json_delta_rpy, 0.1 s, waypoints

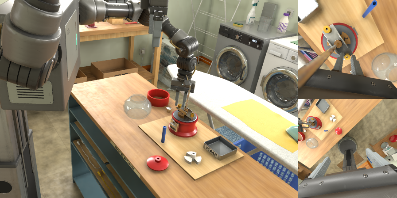R 379 -77 579, 0 0 -100, 0 -100 0, 110. L 584 310 132, -4 -12 -99, -96 29 0, 23. Base. Camera 283 -896 828, 11 87 -49, 99 -7 8

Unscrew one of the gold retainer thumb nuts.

{"right": {"position": {"x": 0.2, "y": -0.5, "z": 0.3}}, "left": {"position": {"x": 0.6, "y": 0.2, "z": 1.0}, "rotation": {"roll": -0.1, "pitch": -0.1, "yaw": 0.4}, "grip": 0.08}, "base": {"forward": 0.6, "left": 0.0, "turn_left": 0.0}}
